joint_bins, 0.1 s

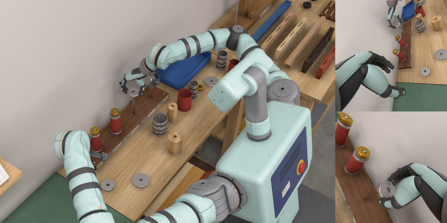R joints 100 57 -71 100 89 -75 68, 619 -89 141, 1 0 -100, 92 39 1, 40, tips 11 13 104, 18 66 105, 3 66 105. L joints 76 103 -38 111 143 -79 6, 488 302 252, 0 0 -100, -64 77 1, 49, tips 12 -9 105, 18 -70 106, 3 -70 105. Torso joints 131. Base. Camera -168 884 1350, 38 -58 -72, -82 -57 3

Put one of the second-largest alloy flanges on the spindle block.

126 127 128 128 125 129 129 82 128 128 128 128 128 128 128 128 128 128 128 128 128 128 128 128 156 128 128 128 128 128 128 128 128 128 128 128 128 128
